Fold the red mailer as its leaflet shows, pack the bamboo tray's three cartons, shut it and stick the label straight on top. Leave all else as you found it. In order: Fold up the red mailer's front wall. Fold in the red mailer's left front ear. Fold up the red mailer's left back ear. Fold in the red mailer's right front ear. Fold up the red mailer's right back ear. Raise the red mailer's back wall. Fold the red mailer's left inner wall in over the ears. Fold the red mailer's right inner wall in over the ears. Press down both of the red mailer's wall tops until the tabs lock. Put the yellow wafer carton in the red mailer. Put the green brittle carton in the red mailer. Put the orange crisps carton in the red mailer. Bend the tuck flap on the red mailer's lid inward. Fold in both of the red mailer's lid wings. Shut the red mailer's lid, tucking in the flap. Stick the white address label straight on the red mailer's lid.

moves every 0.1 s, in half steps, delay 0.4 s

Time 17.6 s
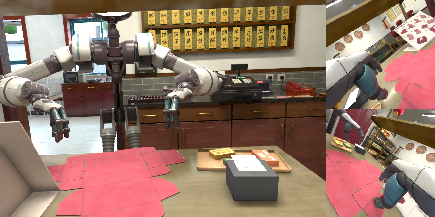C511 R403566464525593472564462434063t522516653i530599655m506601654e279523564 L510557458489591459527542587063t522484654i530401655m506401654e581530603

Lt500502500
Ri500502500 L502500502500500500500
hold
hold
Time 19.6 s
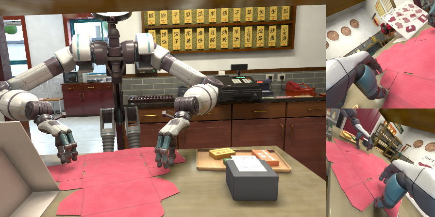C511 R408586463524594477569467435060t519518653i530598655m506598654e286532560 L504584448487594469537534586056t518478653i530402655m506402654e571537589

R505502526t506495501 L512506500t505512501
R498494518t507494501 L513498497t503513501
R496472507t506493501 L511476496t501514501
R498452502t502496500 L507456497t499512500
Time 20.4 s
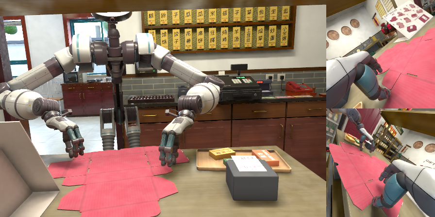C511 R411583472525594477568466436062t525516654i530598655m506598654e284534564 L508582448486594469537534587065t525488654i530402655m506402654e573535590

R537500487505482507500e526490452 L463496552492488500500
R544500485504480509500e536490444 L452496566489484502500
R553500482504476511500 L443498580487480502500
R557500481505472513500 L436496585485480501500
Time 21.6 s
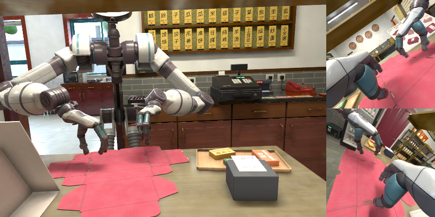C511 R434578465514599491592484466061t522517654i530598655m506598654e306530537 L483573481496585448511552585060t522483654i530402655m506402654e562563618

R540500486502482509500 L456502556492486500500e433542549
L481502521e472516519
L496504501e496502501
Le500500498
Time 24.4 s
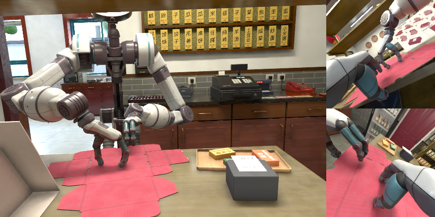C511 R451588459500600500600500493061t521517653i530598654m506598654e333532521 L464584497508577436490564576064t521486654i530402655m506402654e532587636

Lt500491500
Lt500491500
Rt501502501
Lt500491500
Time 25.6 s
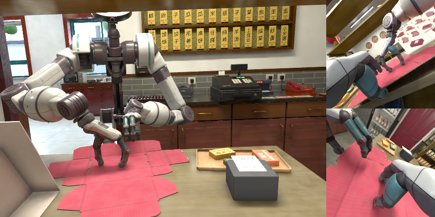C511 R451588459500600500600500493060t522518653i530598655m506598654e333532521 L465580495508577436490564576059t521482653i530402655m506402654e533587633

R498530502 L524472452508500500500t498493499
Ri500499499 L525480450508500502500
L525492448508500502500t498492499
Rt501497500 L523500448508500502500e513480456
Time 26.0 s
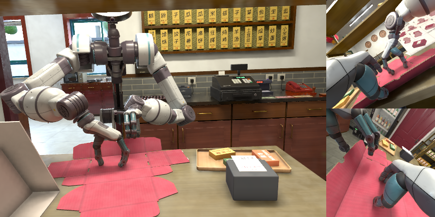C511 R451588458500600500600500494060t522518653i530599655m506598654e333533521 L467574491508578439489562578060t523483654i530402655m506402654e535585627

Rt502495500 L521510447508500500500
Rt503493501 L517520448508500500500
Rt503491501 L514534452
Rt504490502i500500501 L511542457502500500500t498498500
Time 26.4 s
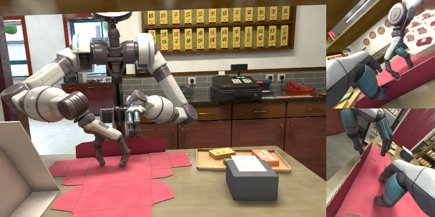C511 R451588458500600500600500494055t520523653i530598654m506598654e333532521 L472571481507582443489557581059t521482653i530402655m506402654e537582617

Rt504489502 L508538471
Rt504488502 L506526483t498501500
Rt505487501 L504518489t498502501
Rt506486501 L503508495t498504501
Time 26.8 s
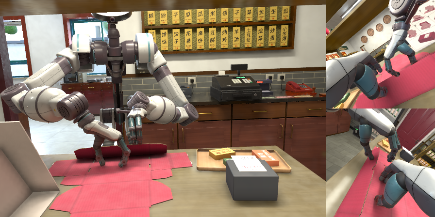C511 R451589458500600499600500494054t520524652i530598654m506598654e333532521 L474574473507584447489554584055t522477653i530402655m506402654e537580609

Rt507487501 L500494510t498505501
L496480528496500497500t498506501e511500517
Rt505490501 L489476543492500498500t498505500e511504527
Rt504492501i499500499 L486482550490500498500t499504500
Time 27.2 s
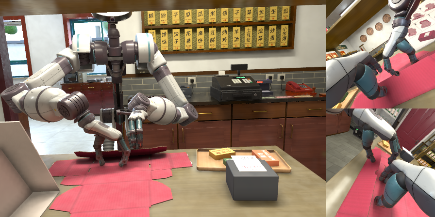C511 R451588459500600499600500494058t519520653i530598655m506598654e333533521 L475576471506585448489552585053t522476653i530402655m506402654e536580608

L479492555490500498500
Rt500502500i499498499m500499500 L473494554490500498500t501500500
Rt499512499i500494500m500497500 L474496546492500498500t502499500
Rt499521498i500489499m500494499 L485492536494500499500e498506530
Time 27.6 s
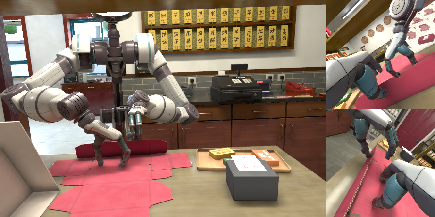C511 R451588458500600500600500494063t523514653i530598655m506598654e333533521 L473572478507583445489555583060t519483653i530402655m506402654e538580611

Rt500526497i500485499m500493499 L508478522e518492514
Rt500521497i500490499m500496499 L533458511t501499500e535480501
Rt499500500i500509501m500505501 L556440505e550468494
Rt498498500i500513501 L566434507e558460494
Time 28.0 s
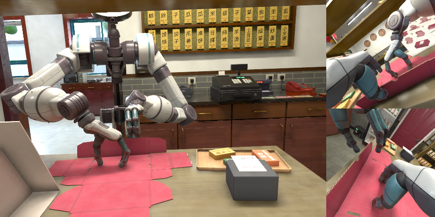C511 R451588459500600500600500494063t523514653i529597654m506597654e333532521 L469570489508579440490561579061t520484653i530402655m506402654e536584621

Rt498495501i501515501m500506501 L546454503e542472496
Ri501513501 L518484500e515490499
Rt498500501i501510501m500503501
Ri500507501
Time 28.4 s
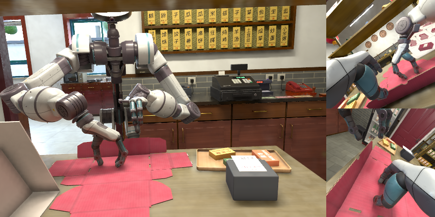C511 R450589459499600500600501494051t523520653i529588653m506594654e333532521 L476559492508579439490562578060t521483653i530402655m506402654e542580622

Rt498501500
Ri500501500
Rt498501500 L501506494
Ri500499500 L500506492
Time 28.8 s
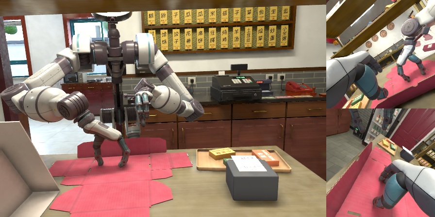C511 R451588459500600500600500494063t522516653i530601655m506598655e333532521 L480555493508579439490561578060t521483653i530402655m506402654e548576622

Ri500498500 L500506492
Rt497502500
Ri499497500 L501504494
Rt497503500i499496500m499502500
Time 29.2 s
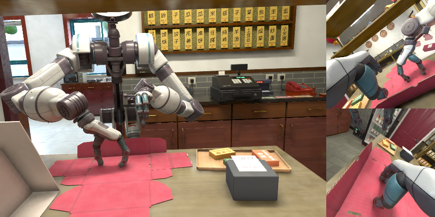C511 R451588459500600500600500494064t522516653i530603655m506598655e333533521 L480555493508579439490561578060t521483653i530402655m506402654e548576622

Ri499495500
R498522500i500495500 L507502495509510496500
R498514498t498504501i500494500 L513502495520522494500
R498504498 L518498493526528493500
R498490498t498504500m501499500 L517500495526530493500e580418469
R498476500i500501500 L517500495526532493500e577414473
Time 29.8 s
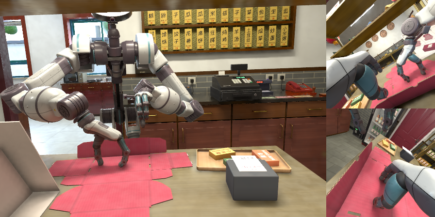C511 R451588459500600500600500494064t521516653i529602655m505599655e333533521 L480556493508579439490561578060t521483653i530402655m506402654e547577622

R498460500t500500499 L519500498524534493500
R500442502t502498500i500502500m500499500 L516500501524534495500
R502426502t502497500e493466486 L516502501523534497500
R500418500 L516502499523534499500
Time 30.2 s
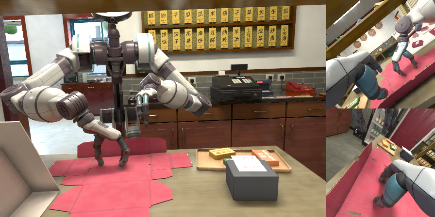C511 R451588459501600500600499494059t520519654i529596655m505600655e332533521 L482556492503587451508549587060t522483653i530402655m506402654e561564616

R500424500 L518504500521534498500
R500450502 L516504499519534498500
R500478502500502500500 L514502501516534499500
R499500506500506498500 L512504500514532501500
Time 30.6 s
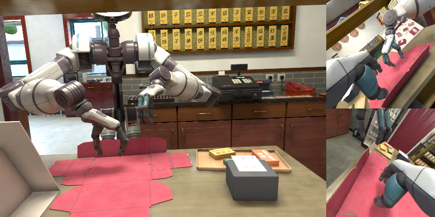C511 R451576459502600500600498494059t521519653i529598655m506599655e331528519 L485556493498594466531533589060t522483653i530402655m506402654e573548612

R498502508498510498500 L510504500512530502500
R496502509498514498500 L510504500510526502500
R497500514498518498500 L508504502508524502500
R496500518498520498500 L505506503504522501500
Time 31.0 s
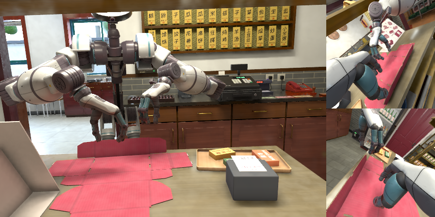C511 R451564459502600500600498493060t521518653i529598655m506599655e330523518 L488556493493598479553521582060t522483653i530402655m506402654e579537609

R496498520497524495500 L504506503502520500500
R494500521495528495500 L503508505500520502500
R493502525495532495500e467504522 L501508504497518505500
R494500527495534495500 L501508504494516511500
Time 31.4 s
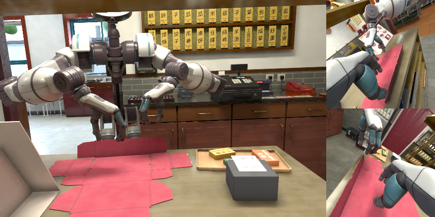C511 R450564461503600498599496483060t521518653i529598655m506599655e326524520 L490557493489599488568516572060t522483653i530402655m506402654e581533606

R496500528495536493500 L503508505490514516500
R494502529495538493500 L505512505489514522500
R494500527495538493500 L503512505487512524500
R494502527495538495500 L501512506487510526500
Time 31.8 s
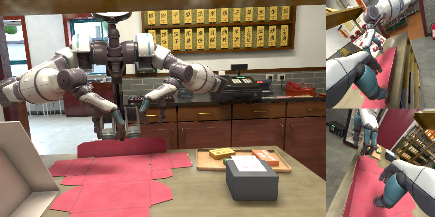C511 R449564465506600494593493464060t521518653i529598655m506599655e320525524 L491558494486598489577518561060t522483653i530402655m506402654e581533606

R494502527495538495500 L503514507484510527500
R494500527495538495500 L503514507484508529500
R496502528495540495500 L503514505484508529500
R496504528495540495500e516536510 L501514504484506529500e471552531
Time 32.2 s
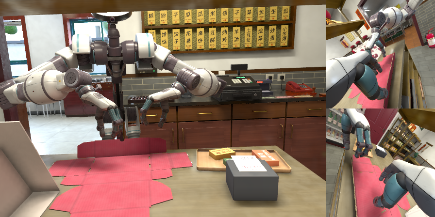C511 R448563470508599489582487444060t521518653i529598655m506599655e315529529 L491559495473595484580531552060t522483653i530402655m506402654e581537613

R496502528495538495500 L499514504484506527500
R494502527495538497500 L499512504487504522500
R494502529495538497500 L500508502490502516500
R496502530495538497500 L500504502494500509500
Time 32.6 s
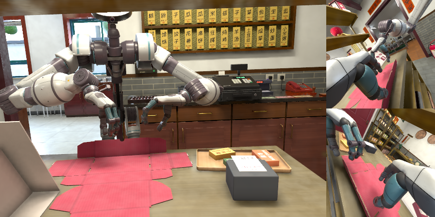C511 R447563476509598483559481421060t521518653i529598655m506599655e316537533 L490561496451584475573555540060t522483653i530402655m506402654e577546621

R496504530495538497500
R498504520496526499500
R500504508
hold
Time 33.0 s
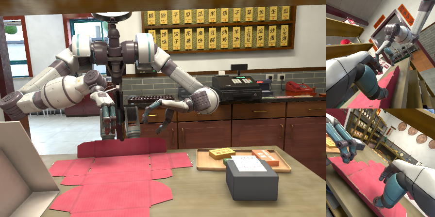C511 R446563482508597477534475409060t521518653i529598655m506599655e321545535 L490563496438572469564570532060t522483653i530402655m506402654e571556626

hold
hold
hold
L500500502
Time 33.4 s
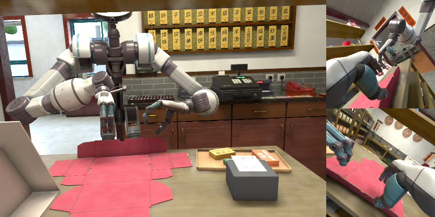C511 R445563486505596472516472405060t521518653i529598655m506598655e327551536 L490563497437570468563571532060t522483653i530402655m506402654e570557626

R500500500 L499498504
L499498504
hold
hold
hold
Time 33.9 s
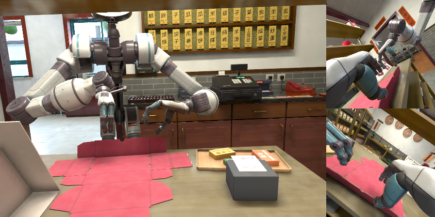C511 R445563486504596473517472405060t521518653i529598655m506598655e327550536 L490563497437571468563571532060t522483653i530402655m506402654e570557626

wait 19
R498534510t500503500i500497500m500497500e487506512
R494568517t500505500i500495500m500495500e480518527
R494580509t500505500i500495500m500495500e481524531
R499570494t500505500i500494500m500495500e489520524
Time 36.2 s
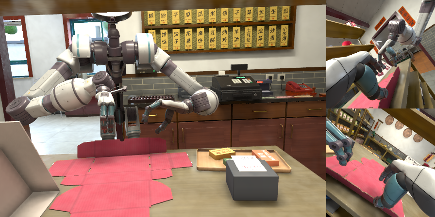C511 R445563486504596473517472405060t521518653i529598655m506598655e327550536 L490563497437571468563571532060t522483653i530402655m506402654e570556627

R503554486t500504500i500494500m500495500
R503540486t500504500i500494500m500495500
R502522492t500504500i500494500m500495500
Rt500504500i500494500m500495500
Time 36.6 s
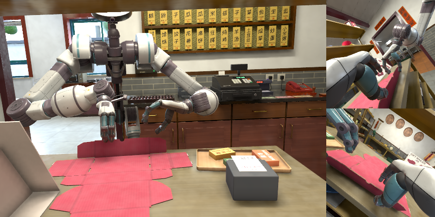C511 R444576487504596473517472405051t521522653i529593655m506594655e324553540 L490563497437571468563571532060t522483653i530402655m506402654e570557627

Rt500504500i500494500m500495500
Rt500505500i500494500m500495500
Rt500505500i500494500m500495500
Rt500505500i500494500m500495500
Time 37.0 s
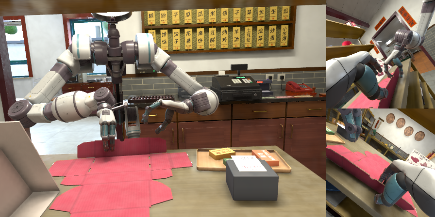C511 R445583485504596473517473405040t522526653i529586655m506588655e324556542 L490563497437571468563571532060t522483653i530402655m506402654e570556627

Rt500505500i501494500m500495500
Rt500505500i501493500m500495500
Rt499505500i500493500m500495500
Rt499506500i500493500m500495500
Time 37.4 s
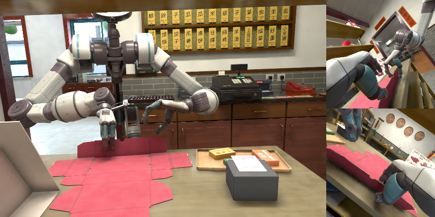C511 R445583485504596473517472405028t522532654i529578655m506581655e324556543 L490563497437571468563571532060t522483653i530402655m506402654e570556627

Rt500506500i500493500m500495500
Rt500506500m500495500
Rt500506500i500496499m500495500
Rt500506500i500498499m500494500
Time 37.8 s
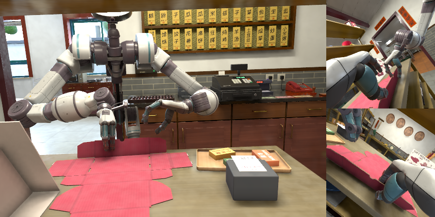C511 R445583485504596473517472405015t521537654i530570655m506575655e324556543 L490563497437571468563571532060t522483653i530402655m506402654e570556627

Rt500501499m500494499
R500498498t501507498i499493498m500499499
Rt502516494i499486495m500498497
Rt503527490i499480492m500495497
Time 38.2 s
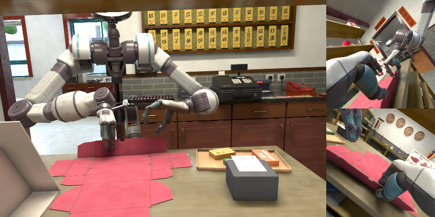C511 R445583485504596473517472405004t521543654i530566655m506569655e324556543 L490563497437571468563571532060t522483653i530402655m506402654e570556627

Rt503528489i499480491m500494497
Ri497479491
hold
Ri494482492m501493496
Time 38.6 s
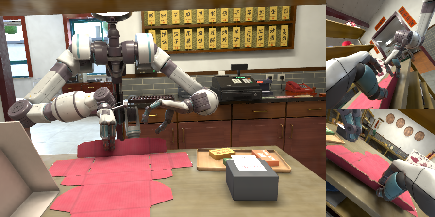C511 R445583485504596473517472405000t522545653i530565655m506565653e324556542 L490563497437571468563571532060t522483653i530402655m506402654e570556627

R499500494508500502500m501492496
R501498484522500502500
R502496478526500503500
R504496480522498504500
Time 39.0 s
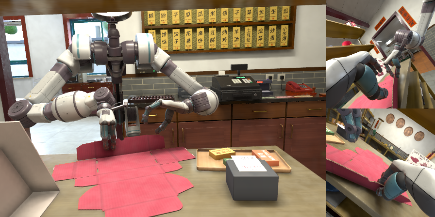C511 R445583485504596473517472405000t522546653i533562655m505566653e324556542 L490563497437571468563571532060t522483653i530402655m506402654e570556627

R502504488514498503500e510488484
R501518496e501496496
R500524500
hold
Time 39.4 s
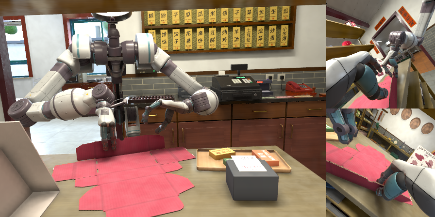C511 R445583483503599484517483403000t523546653i536561654m506566653e326554539 L490563497437571468563571532060t522483653i530402655m506402654e570556627

R500524498t502528489i492485493m500494498
hold
Ri495484492
Ri502482492
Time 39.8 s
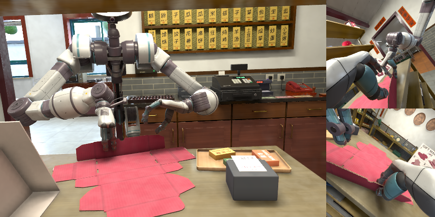C511 R445583482502599489518489402000t523545653i536561654m506565653e327552538 L489563498437571468563571532060t522483653i530402655m506402654e570556627

R495516495502494502500
R503506496502480502500
R503498495500470502500
R503492495500470500500
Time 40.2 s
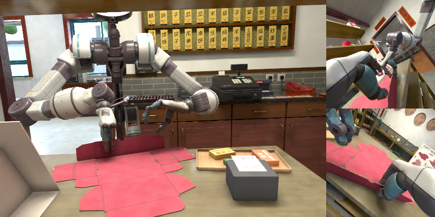C511 R446583482502599489518489402000t520546653i529562654m505566653e328553538 L490563498437570468563571532060t522483653i530402655m506402654e570557627

R501490496500480498500
R500492498500490498500i503480491 L500500500500502500500
R495496497500500500500 L499500496500504500500
R489498494500508500500 L495500487500506500500
